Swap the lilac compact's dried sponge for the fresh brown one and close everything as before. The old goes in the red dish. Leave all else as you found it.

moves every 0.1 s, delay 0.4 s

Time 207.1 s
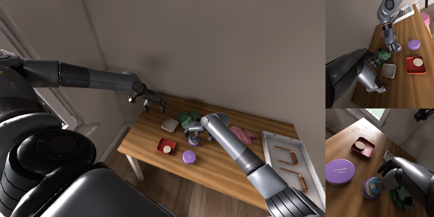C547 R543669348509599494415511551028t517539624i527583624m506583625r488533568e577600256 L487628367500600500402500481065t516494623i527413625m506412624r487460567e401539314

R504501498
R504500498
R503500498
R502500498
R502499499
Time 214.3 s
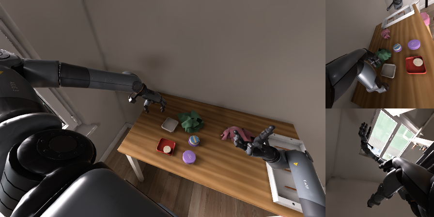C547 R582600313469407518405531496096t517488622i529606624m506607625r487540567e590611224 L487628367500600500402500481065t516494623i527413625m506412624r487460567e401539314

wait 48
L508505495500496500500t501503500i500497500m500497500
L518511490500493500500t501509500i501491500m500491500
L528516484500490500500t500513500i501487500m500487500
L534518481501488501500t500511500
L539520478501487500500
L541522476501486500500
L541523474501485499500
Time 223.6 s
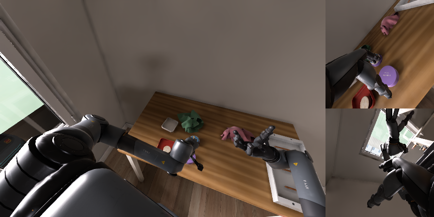C547 R582600313469407518405531496096t517487622i529606624m506607625r487540567e590611224 L535666321500600500438500422094t517509623i528400625m506397624r482397621e432601316

L500511499
L500507500t500501500
hold
hold
hold
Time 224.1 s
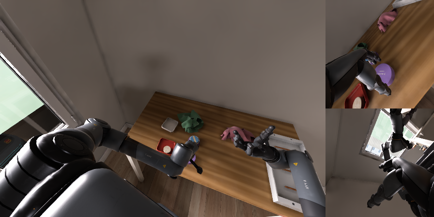C547 R582600313469407518405531496096t517487622i529606624m506607625r487540567e590611224 L536673320500600500438500422091t517507623i528400625m506399625r483398621e433604314

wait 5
Lt500496500i500504500m500505500r500505500
Li500505500
Lt500496500m500505500r500505500
Lt500496500i500504500m500505500r500505500
Lt500496500i500504500m500505500r500505500
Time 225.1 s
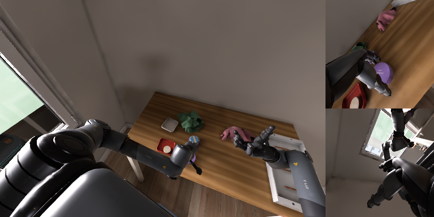C547 R582600313469407518405531496096t517487622i529606624m506607625r487540567e590611224 L536674320500600500438500422090t517507624i528400625m506399625r483399621e433604314

Lt500496500i500504500m500505500r500505500
Lt500496500i500504500m500505500r500505500
Lt500496500i500504500m500505500r500505500
Lt500496500i500504500m500505500r500505500
Lt500496500i500504500m500505500r500505500
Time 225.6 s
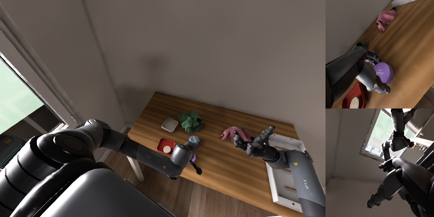C547 R582600313469407518405531496096t517487622i529606624m506607625r487540567e590611224 L536674320500600500438500422075t517500624i528408625m506408625r483408621e433604314

Lt500501500i500504500m500500501r500505500
Lt500498500i500501500m500501500
Lt500486500i500506500m500503499
Lt501475499i499511500m500507499
Lt501472498i499514500m500508499
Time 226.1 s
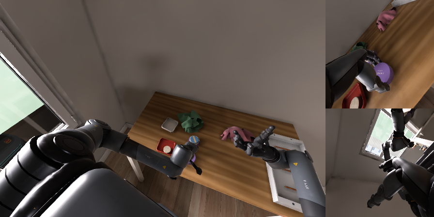C547 R582600313469407518405531496096t517487622i529606624m506607625r487540567e590611224 L536674320500600500438500422068t517497624i527413625m506412625r484415621e433604314

Lt502473497i499516499m500510499r500501500
L500497500m500511499r500502500
L501488501e499494506
L502479505500496500500e502493507
L505473513500488500500e508498505
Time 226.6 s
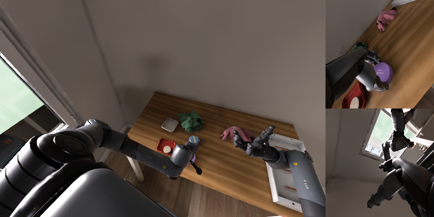C547 R582600313469407518405531496096t517487622i529606624m506607625r487540567e590611224 L536674320500600500438500422065t516493624i527413625m506412625r484417621e433604314

L509474520500481500500e516504502
L511482522500476500500e523509499
L511491522501473500500e528512496
L510497522501472500500e531513494
L510498521501472500500e533511493
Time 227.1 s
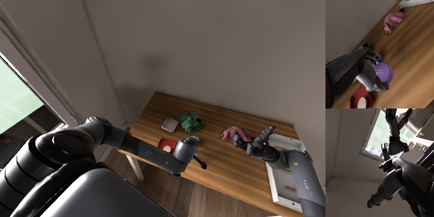C547 R582600313469407518405531496096t517487622i529606624m506607625r487540567e590611224 L538663326500600500451500413064t516493624i527413625m506412625r484419621e436603316

L510499521501472501500
L510499521501473501500t504474498
L510499521501473500500
L508500518501476500500
L506500513500482500500
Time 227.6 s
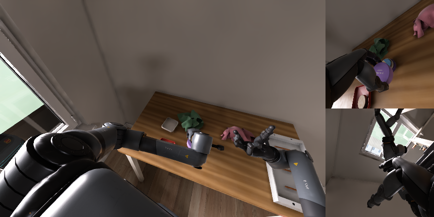C547 R582600313469407518405531496096t517487622i529606624m506607625r487540567e590611224 L544661338500600500502500400064t516493624i527413625m506412625r484419621e452608313

L504499508500489500500
L501499505501494500500
hold
hold
hold
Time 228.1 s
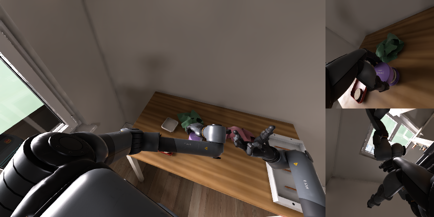C547 R582600313469407518405531496096t517487622i529606624m506607625r487540567e590611224 L547661346500600499539499408064t517494624i527413625m506413625r484419621e467610309

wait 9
Lt501474497
hold
hold
hold
hold
hold
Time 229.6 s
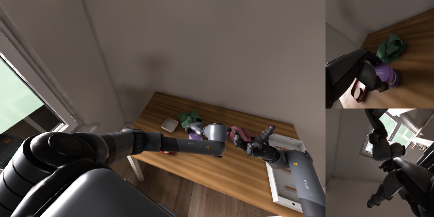C547 R582600313469407518405531496096t517487622i529606624m506607625r487540567e590611224 L547661347500600500541500409064t517494624i527413625m506413625r484419621e468610309

hold
hold
hold
hold
hold
hold
hold
hold
hold
hold
hold
Lt503474497
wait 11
L501508500
L502515501
L501516501e502500500
L500512500e501499501
L500510501
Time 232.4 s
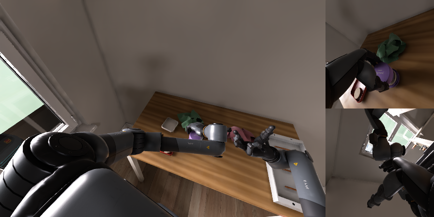C547 R582600313469407518405531496096t517487622i529606624m506607625r487540567e590611224 L548662347500600500541500409064t517494624i527413625m506412625r484419621e468610309

L500509500
L500508499
L500507499
L499505500
hold
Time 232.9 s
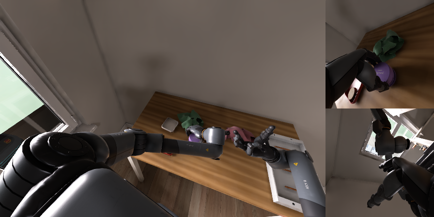C547 R582600313469407518405531496096t517487622i529606624m506607625r487540567e590611224 L548669347500600500541500409064t517494624i527413625m506412625r484419621e469610308

hold
hold
hold
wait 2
L500503500
L500504500
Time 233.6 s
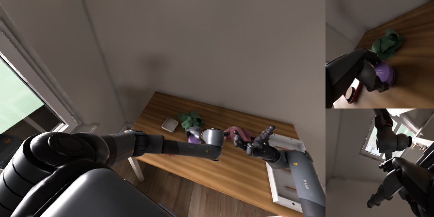C547 R582600313469407518405531496096t517487622i529606624m506607625r487540567e590611224 L548671347500600500541500409064t517494624i527413625m506412625r484419621e469610308

L500505500
L500506500500501500500
L500506500500506500500
L500506500500512500500
L499506501499520500500
L499506501499526500500
L499506500499531500500e472491515
L499506500499535501500e470487517
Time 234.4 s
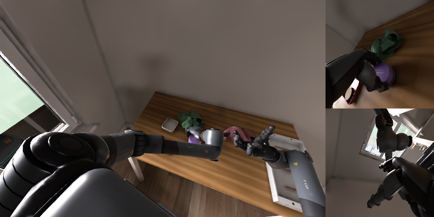C547 R582600313469407518405531496096t517487622i529606624m506607625r487540567e590611224 L549671347500600501535500406064t517494623i527413625m506412625r484419621e467610309

L499506500499537501500e470486517
L499506501499537500500e472484516
L499506501499537500500e476482515
L499507500499538500500e480480515
L499507500499538500500e485478515
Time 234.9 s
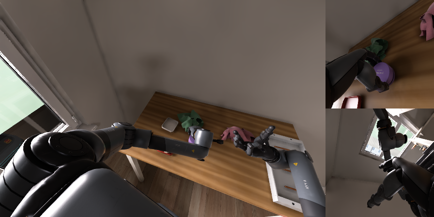C547 R582600313469407518405531496096t517487622i529606624m506607625r487540567e590611224 L549671347500600500482500402064t517494623i527414625m506413625r484419621e453605317

L499506500499537500500e491476516
L499506500499537501500e498472518
L500506500499537501500e507466521
L500506500498537500500
L500506499498536500500
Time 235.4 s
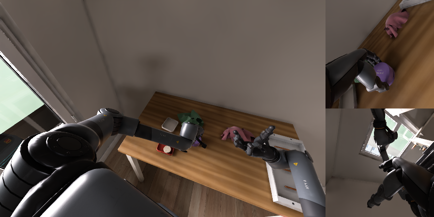C547 R582600313469407518405531496096t517487622i529606624m506607625r487540567e590611224 L549671347501600501423501436064t517494623i527414625m506413624r484419621e444593326

L499505501499527500500
L500506499499518501500
L501506498499514501500
L500505499500512500500
L498503506502511500500
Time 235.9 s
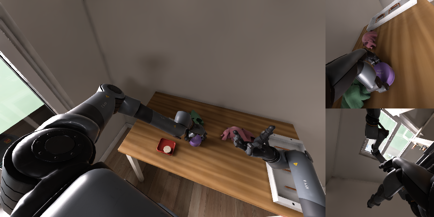C547 R582600313469407518405531496096t517487622i529606624m506607625r487540567e590611224 L549672346501600500400501497064t517495623i527414625m506413624r484419621e454570337

L498502506501514501500
Re500500499 L499502505500521501500e522502492
L499502501500526500500e505516498
L498503499500530500500e502522498
L498503498500535501500
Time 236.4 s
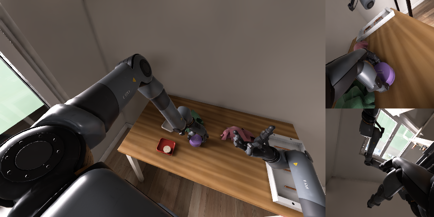C547 R582600313469407518405531496096t517487622i529606624m506607625r487540567e589611224 L549672347501600500402501522064t518494623i527414625m506413625r484419621e480551335

L498503498500537502500
L499503499499537501500
L499503499499534501500
L498503499500529501500
L498503499500521501500
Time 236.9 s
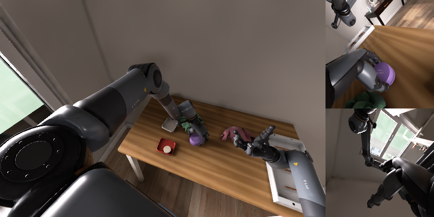C547 R582600313469407518405531496096t517487622i529606624m506607625r487540567e590611224 L549672346501600501428500569064t518494623i527414625m506413625r484419621e485561332

L499503499500514501500
L499502499500508500500e501516492
L499500499
L498497499
L499493500e497492506
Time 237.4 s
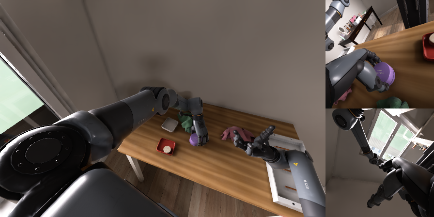C547 R582600313469407518405531496096t517487622i529606624m506607625r487540567e590611224 L548672347500600499471501596064t517494623i527414625m506413625r484419621e490577325

L500490500e496492507
L500489500e495490507
L501490499
L500492500
L500495500
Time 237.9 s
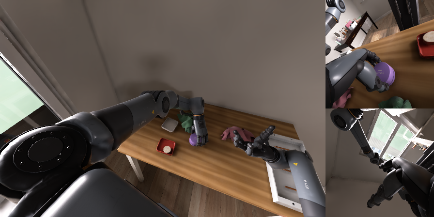C547 R582600313469407518405531496096t517487622i529606624m506607625r487540567e590611224 L548670346500600499475501597064t517494623i527414625m506413625r484419621e488575326

L500497500e498502502
hold
hold
hold
hold
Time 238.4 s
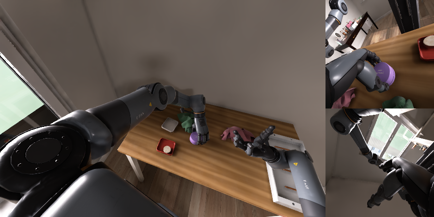C547 R582600313469407518405531496096t517487622i529606624m506607625r487540567e590611224 L548666346500600500476500597064t517494623i527414625m506413625r484419621e487572328

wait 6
Lt501473497i499514499m500509499
hold
hold
hold
hold
hold
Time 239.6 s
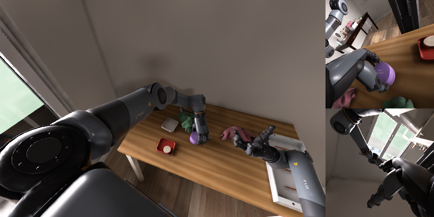C547 R582600313469407518405531496096t517487622i529606624m506607625r487540567e590611224 L548666346500600500476501597064t517494623i527414625m506413625r484419621e487572328

hold
hold
hold
hold
hold
hold
Lt503474498i499515499
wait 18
Lt504473497i499515499m499509499
hold
hold
hold
hold
hold
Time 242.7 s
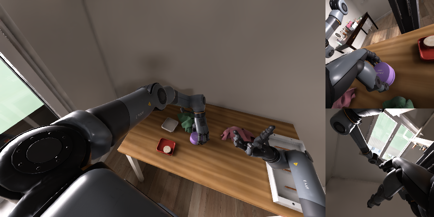C547 R582600313469407518405531496096t517487622i529606624m506607625r487540567e590611224 L548666346500600500476501597064t517494624i527413625m506413625r484419621e487572328

hold
Lt501474497i499515499m499509499
hold
hold
hold
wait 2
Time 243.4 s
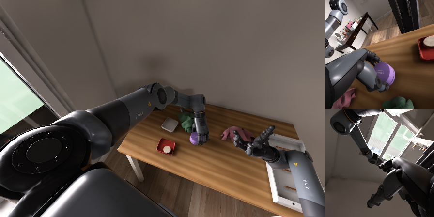C547 R582600313469407518405531496096t517487622i529606624m506607625r487540567e590611224 L548666346500600500476501597064t517494624i527413625m506413625r484419621e487572328

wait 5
Rt500507502i500495501m500495500 L499498500500493501500
L499497500500485500500
L499495501500477500500
Ri500497500m500496500 L499494500500472500500
Rt500507501i500497501m500498500 L500494500500470499500
Rt500501500i500499500 L500494500500469499500
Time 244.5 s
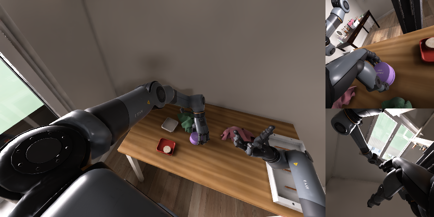C547 R582600313469407518405531496095t517491623i529601625m506604625r487540567e590611224 L548666346500600500465500594064t517494624i527413625m506413625r484419621e484569331

Rm500498500 L500494500500469500500
L499494500500469500500
Rm500499500 L499494500500469499500
L499494500500469499500
L500494500500469500500
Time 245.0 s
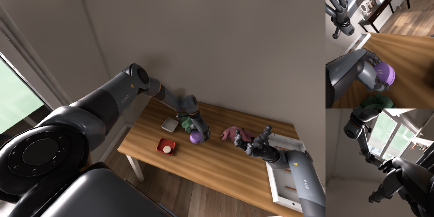C547 R582600313469407518405531496087t517496624i528599625m506600625r487540567e590611224 L548663346500600500421500561064t517494624i527413625m506413625r484419621e469559337

L500494500501469500500
L499495500501469500500
L500494500501469500500
L500494500500469500500
L499494500500469500500e500495500
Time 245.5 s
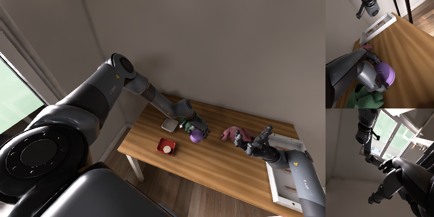C547 R582600313469407518405531496088t517495624i528599625m506599625r487540567e590611224 L548660346500600500400500507064t517494624i527413625m506413625r484419621e459553339

L499495500501469500500e505497501
L500495500501469500500
L500494500501469500500
L500494500501469500500e514502500
L500495499500469501500
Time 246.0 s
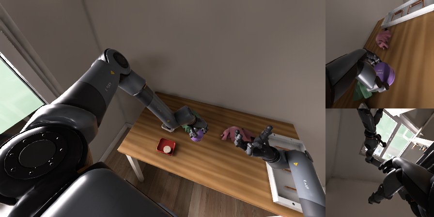C547 R582600313469407518405531496088t517495624i528599625m506599625r487540567e590611224 L548657346500600499414500450064t517494624i527413625m506413625r484419621e458550339

L501494500500469501500
L501494500501469500500
L501493499501469500500e519506497
L500493499501469500500e521505496
L501492500500469500500e521505495
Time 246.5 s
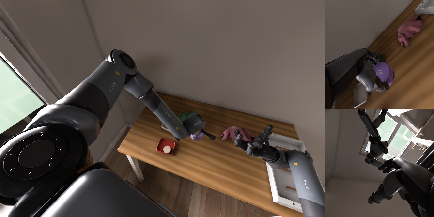C547 R582600313469407518405531496088t517495624i528599625m506599625r487540567e590611224 L548654346500600499456499410064t517494624i527413625m506413625r484419621e464552339

Re498499501 L501490500500469500500e518505495
L500487498500471500500e515504496
L499474497499478498500e502495500
L499460496498487496500e491481503
L497451495497496494500e480473505
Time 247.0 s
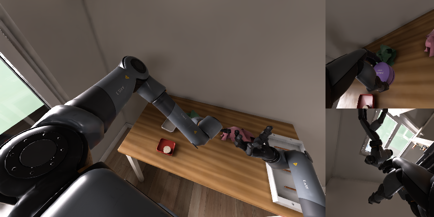C547 R582601313469407518405531496088t517495624i528599625m506599625r487540567e589611224 L548650346501600499514499401064t517494624i527413625m506413625r484419621e473556337

L497446493497503493500e473470505
L497445493497506493500e470471503
L498445492496507493500e472472500
L503445490496507493500
L509447486497507493500
